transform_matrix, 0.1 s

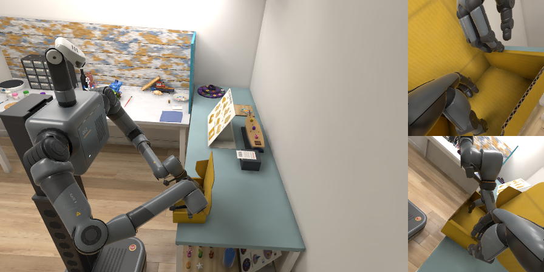R 540 -98 949, 0 0 -100, -7 100 -1, 17, tips 18 30 123, 25 64 125, 6 64 124, -14 65 121. L 529 37 878, 1 -1 -100, -98 21 -1, 61, tips 15 -8 123, 27 -86 125, 6 -86 124, -16 -86 121. Base. Camera 576 -792 1838, -1 83 -56, 100 5 7
right matrix: -0.997 -0.073 0.004 0.540 -0.073 0.997 -0.005 -0.098 -0.004 -0.005 -1.000 0.949; gripper: 0.017; thumb: 0.018 0.030 0.123; index: 0.025 0.064 0.125; middle: 0.006 0.064 0.124; ring: -0.014 0.065 0.121
left matrix: -0.210 -0.978 0.006 0.529 -0.978 0.210 -0.012 0.037 0.011 -0.008 -1.000 0.878; gripper: 0.061; thumb: 0.015 -0.008 0.123; index: 0.027 -0.086 0.125; middle: 0.006 -0.086 0.124; ring: -0.016 -0.086 0.121
base: 0.000 0.000 0.000

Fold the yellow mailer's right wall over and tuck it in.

right matrix: -0.997 -0.074 0.001 0.542 -0.074 0.997 0.006 -0.101 -0.001 0.006 -1.000 0.936; gripper: 0.020; thumb: 0.017 0.029 0.123; index: 0.025 0.065 0.125; middle: 0.006 0.065 0.125; ring: -0.014 0.065 0.120
left matrix: -0.207 -0.978 -0.003 0.527 -0.978 0.207 -0.011 0.039 0.011 0.001 -1.000 0.866; thumb: 0.016 -0.008 0.123; index: 0.027 -0.085 0.125; middle: 0.006 -0.086 0.125; ring: -0.016 -0.087 0.121
